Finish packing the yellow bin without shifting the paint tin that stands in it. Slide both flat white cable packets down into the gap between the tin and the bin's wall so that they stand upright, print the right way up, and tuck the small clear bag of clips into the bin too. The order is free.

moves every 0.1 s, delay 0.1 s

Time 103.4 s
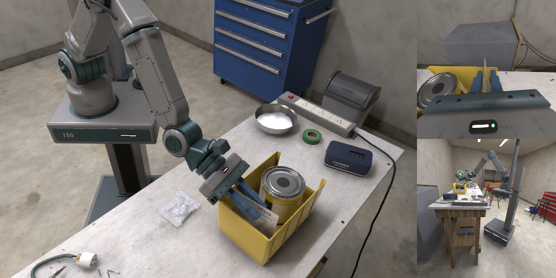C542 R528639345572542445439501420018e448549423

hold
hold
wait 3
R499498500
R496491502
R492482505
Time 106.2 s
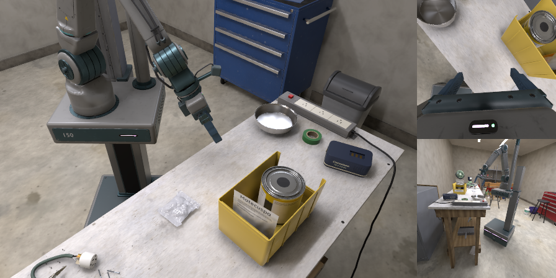C542 R504643419546589491522479405110e425527453

R486514544499485515500
R486514545499485515500
R485514545499485515500
R485513544499485515500
R485513543499485514500
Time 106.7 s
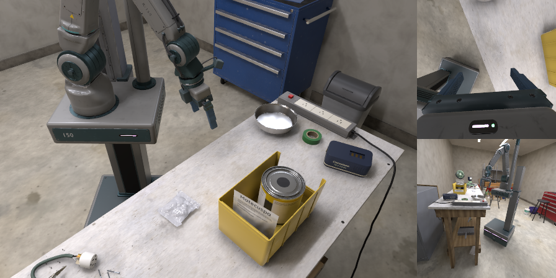C542 R497650441523597499550487414110e429527462

R485512542499486514500
R486511539499487513500
R490508530500490510500
R494506520500493507500
R497503509
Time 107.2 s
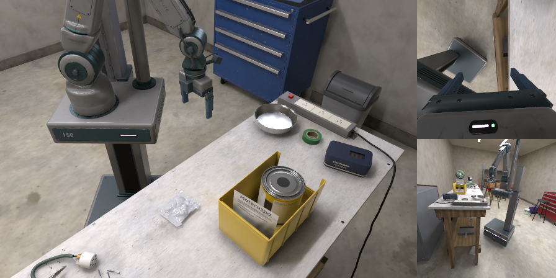C542 R491655460502600500568499427110e434528467

hold
hold
hold
hold
hold
R500502500
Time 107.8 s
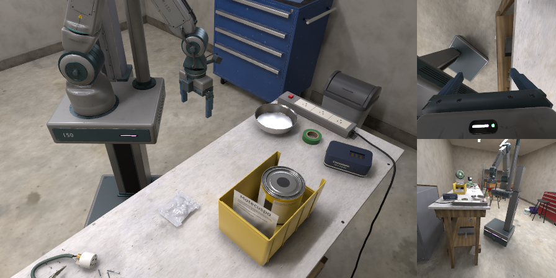C542 R490656461500600500570500428110e436529468

R500506500e500507501
R500511500e500511501
R500514500e499515500
R500516499e499517499
R500520499e499521500
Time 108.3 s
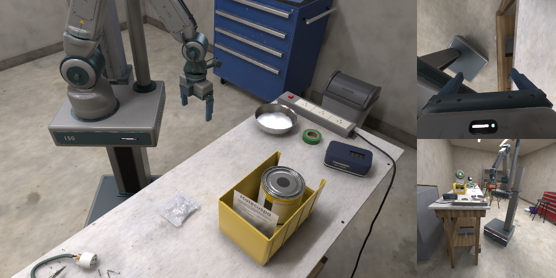C542 R491660461500600500570500428110e436533468

R500523500e500523500
R500526501e502524500
R499529500e505525500
R499526500e503524500
R500523500e501523500
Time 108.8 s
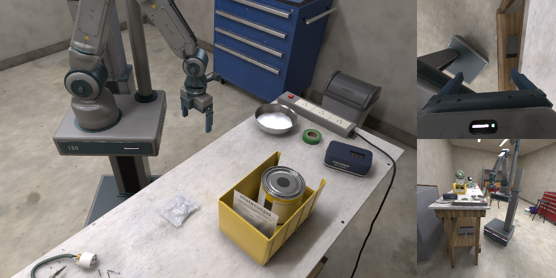C542 R490674461500600500570500428110e437544468

R500521500e499522500
R500522500e500522500
R500521500e499522500
R500521500e499522500
R500522500e500523500
